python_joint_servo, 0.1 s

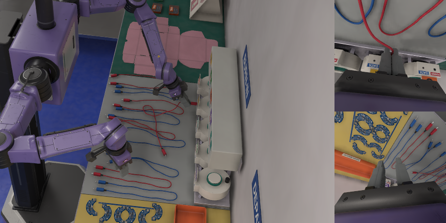R joints 97 101 88 123 -53 -102 14, 388 -415 1035, 13 11 -98, -64 76 0, 27. L joints 91 31 55 92 -119 -54 103, 609 152 848, 57 0 -82, 0 100 0, 6. Torso joints 801. Base. Camera 501 -1441 2329, 1 72 -70, 99 7 9
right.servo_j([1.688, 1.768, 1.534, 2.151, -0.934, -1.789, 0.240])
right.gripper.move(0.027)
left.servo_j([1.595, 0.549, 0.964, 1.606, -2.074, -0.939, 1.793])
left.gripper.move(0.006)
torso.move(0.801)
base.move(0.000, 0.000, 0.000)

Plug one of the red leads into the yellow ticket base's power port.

right.servo_j([1.688, 1.771, 1.534, 2.151, -0.934, -1.788, 0.238])
left.servo_j([1.600, 0.554, 0.964, 1.619, -2.089, -0.944, 1.809])
left.gripper.move(0.020)
